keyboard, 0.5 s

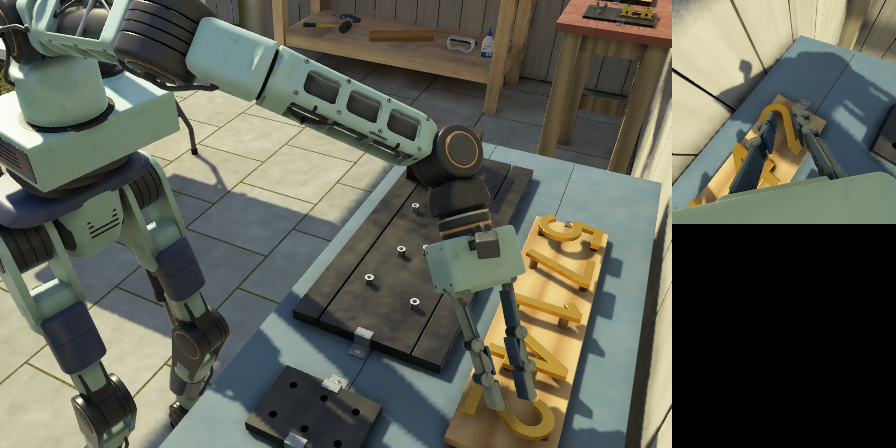R 202 570 448, 24 72 -65, -94 0 -34, 29. Base. Camera 633, 0 60 80, 100 0 0

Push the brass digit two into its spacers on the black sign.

> a1 f19 l1
